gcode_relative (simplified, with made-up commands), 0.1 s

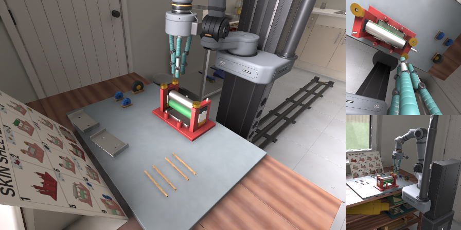R 455 -15 173, 0 -1 -100, 95 -30 1, 24. Base. Camera 914 474 467, -54 -60 -60, -76 65 3

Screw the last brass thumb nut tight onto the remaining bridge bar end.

G91 G1 X1.7 Y18.4 Z0.2 A0.1 B0.1 C11.1 S13.1
